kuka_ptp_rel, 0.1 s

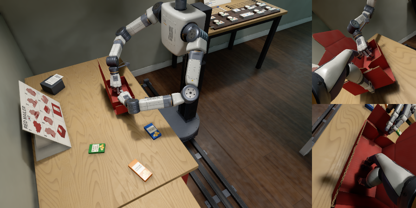R joints 53 28 -75 88 66 -63 -19, 510 -46 22, -5 -22 -97, 26 94 -22, 31, tips 15 24 125, 24 71 125, 6 70 126, -10 40 66, -22 39 60. L joints 37 41 -45 76 117 -69 -85, 530 155 83, 0 -46 -89, -1 89 -46, 96, tips 15 14 122, 24 -106 124, 6 -106 125, -10 -40 66, -21 -39 60. Torso joints 750. Base. Camera 803 1122 1041, -32 -63 -71, -88 47 -1

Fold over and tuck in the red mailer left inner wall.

R: GRIP(31.9)
L: PTP_REL {A1 0.55, A2 -0.29, A3 -0.31, A4 1.88, A5 -0.83, A6 0.98, A7 2.35}
